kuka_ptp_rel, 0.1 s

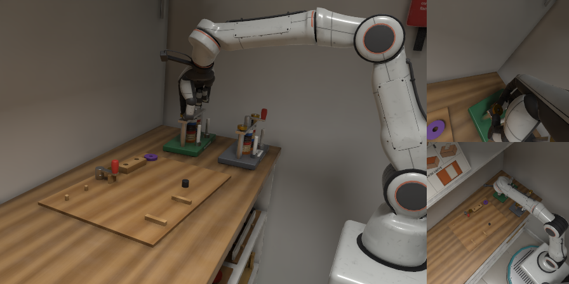R joints -4 17 84 -55 71 49, 713 -57 976, 1 0 -100, 62 -79 1, 12, tips 25 43 154, 25 88 157, 9 64 89, -14 61 79, -31 59 72. Torso joints 362. Base. Camera 168 930 1276, 39 -87 -31, -90 -43 9

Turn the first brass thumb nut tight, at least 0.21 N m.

PTP_REL {A1 -0.17, A2 0.55, A3 -0.80, A4 -0.70, A5 1.53, A6 0.94}
GRIP(9.7)
SET_thumb({thumb_x -1.8, thumb_y -4.1, thumb_z 1.1})
SET_index({index_x -1.0, index_y 5.0, index_z 1.0})
